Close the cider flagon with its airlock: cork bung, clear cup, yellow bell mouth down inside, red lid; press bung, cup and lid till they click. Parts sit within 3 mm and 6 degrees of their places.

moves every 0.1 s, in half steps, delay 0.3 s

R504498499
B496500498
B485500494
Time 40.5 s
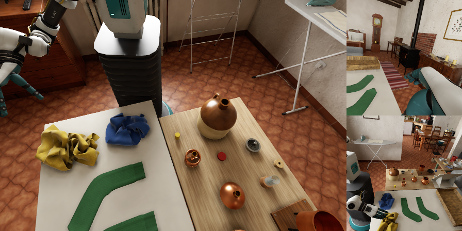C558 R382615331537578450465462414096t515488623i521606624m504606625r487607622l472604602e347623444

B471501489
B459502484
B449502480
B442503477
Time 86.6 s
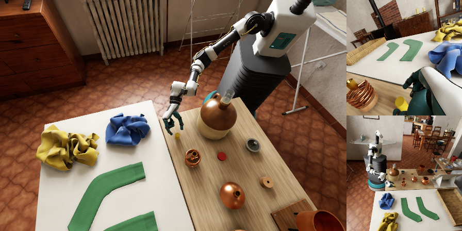C558 R518684344542554427413500450029t515516624i515577625m506543574r490540566l479539559e560666462

R505506497t500503500i500496500
Rt500503500i500496500
Rt499503500i499496500
Rt499503500i499496500
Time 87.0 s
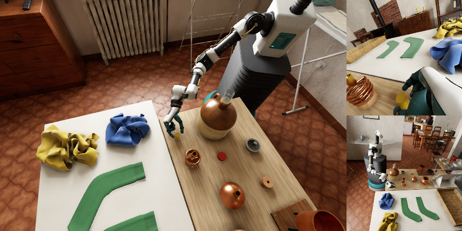C558 R519688342542555427413500450023t516519624i515572625m506543574r490540566l479539559e562668460

Rt500503500i500496500
Rt500503500i500495500
R504494503t500503500i500495500
R504488503t500498500i500495500
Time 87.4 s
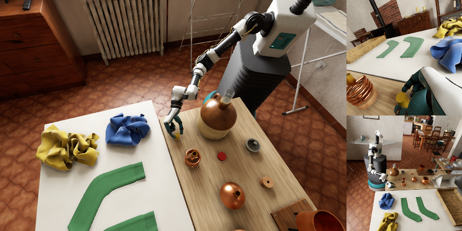C558 R519689342542555427413500450017t515523624i515567625m507543574r490540566l479539559e563668459

R504478503t500502500i500496499
R509462506t501509498i501492497m500500498r500500498l500501498
R519446509t502516497i502489496m500500497r500500497l501500497
R532426514t501516496i502488496m500500497l501500497
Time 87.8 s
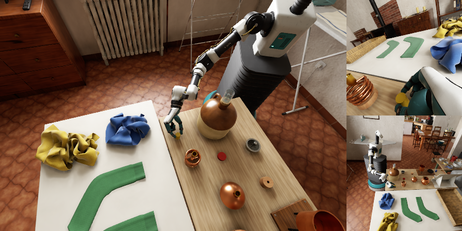C558 R519688342542555427413500450014t515524624i515563626m507543574r490540566l479539559e563668460

R544410518500502500500t501516496i502487496m500500497r500500497l501501497
R548404518t501516496i502485495m500500497r500500497l501500498
R548404518500502500500t502516496m500500497l500500498
R546402518m500500497r500500497l500500498
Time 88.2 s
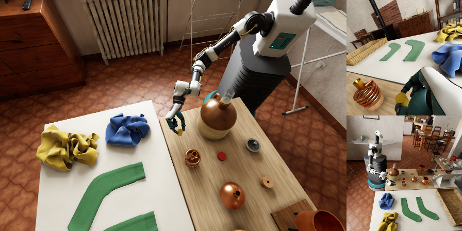C558 R523678343541555427413500450012t515526624i516561625m507543572r490540563l479539557e560666463

R546404518500502500500m500500497l500500498
R544402518
R544400518m500500497r500501498l500501498
R544398518498500500500
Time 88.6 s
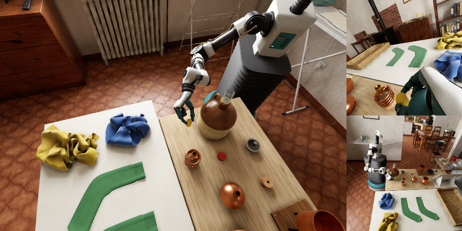C558 R532659347540555426412500452011t515526624i515562625m507544568r490540560l479540554e554660470

R544400518
R546402518500502500500t501516496m500501498r499501499l500501499
R546404518
R552406519
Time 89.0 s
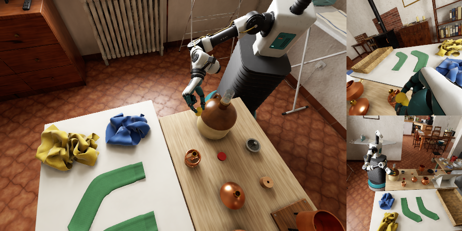C558 R540639351539555426411499454011t515526624i515562625m507544565r490541557l479541552e548651471

R559412522500500500500r500502499
R573428527500502500500
R582448530
R578476528
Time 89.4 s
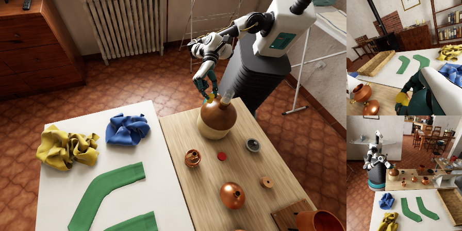C558 R549619355538555425411499455012t515526624i515562625m507545563r490541556l478542551e548647464

R563500523500502500500
R540516513
R523518506
R511510504
